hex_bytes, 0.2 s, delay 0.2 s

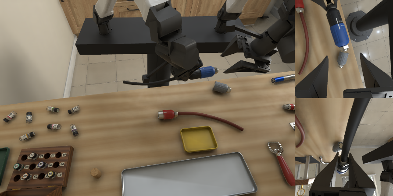R 135 455 421, 65 73 21, -17 -13 98, 23. L 269 392 429, -29 94 18, 5 -18 98, 70. Camera 1344, -1 82 58, 100 1 0

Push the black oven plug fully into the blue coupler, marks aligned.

8EF7A288181088F7CDD3869C86B75B9586F0A4C132
